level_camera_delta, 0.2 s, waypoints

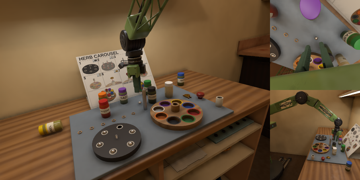R -15 283 653, 0 100 -1, 27 1 96, 28. Base. Camera 372, -4 39 92, 99 11 0

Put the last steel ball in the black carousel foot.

R501543507501492500501 B500501500
